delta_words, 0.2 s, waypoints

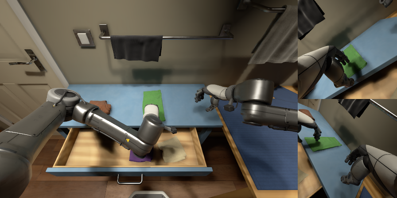R 263 465 395, -6 99 11, -47 -12 87, 47, tips 13 19 134, 25 82 135, 7 82 135, -11 83 132. L 23 555 374, 0 97 26, 0 26 -97, 56, tips 13 -15 134, 25 -87 135, 6 -87 136, -11 -88 131. Base. Head 0 47. Camera 1412, 0 73 68, 100 0 0

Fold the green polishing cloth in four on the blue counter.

R right 0 open 1t500500500r500500500 L right 1 down 8 open 1t500500500i500500500m500500500r500500500 B500500500 E499500
